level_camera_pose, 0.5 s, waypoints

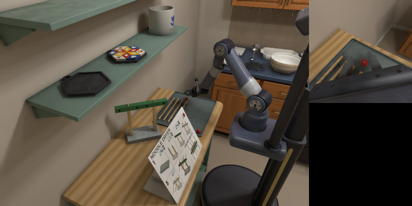R 244 930 1446, -32 58 75, 92 0 39, 42. Base. Camera 1865, -1 58 82, 100 2 0
R561733611468558575592500539042 B500500500

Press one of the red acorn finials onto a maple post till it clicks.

R560740613
